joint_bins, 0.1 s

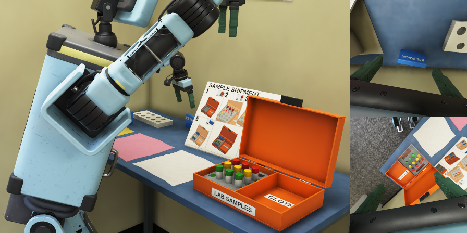R joints 152 9 -89 63 -53 115 -118, 430 -45 534, 0 0 -100, 0 100 0, 110. L joints 93 90 -78 95 83 -74 27, 428 605 147, 23 9 -97, -36 93 0, 110. Torso joints 468. Base. Camera 93 -1263 636, 15 95 -28, 99 -15 2

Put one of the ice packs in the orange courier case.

128 128 128 128 128 128 128 255 127 119 129 110 129 129 119 255 128 128 128 128
